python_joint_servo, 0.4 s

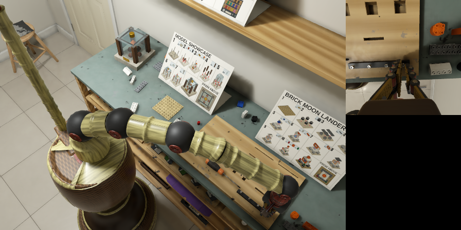R joints 57 60 13 40 0 66 -65, 478 -692 56, 0 -1 -100, 15 -99 1, 8. Torso joints 216. Base. Camera -65 -753 1298, 35 47 -81, 79 -61 -1
arm.servo_j([0.995, 1.042, 0.234, 0.702, -0.007, 1.149, -1.141])
arm.gripper.move(0.008)
torso.move(0.216)
base.move(0.000, 0.000, 0.000)

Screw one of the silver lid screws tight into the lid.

arm.servo_j([0.995, 1.033, 0.229, 0.705, -0.003, 1.167, -1.143])
arm.gripper.move(0.000)
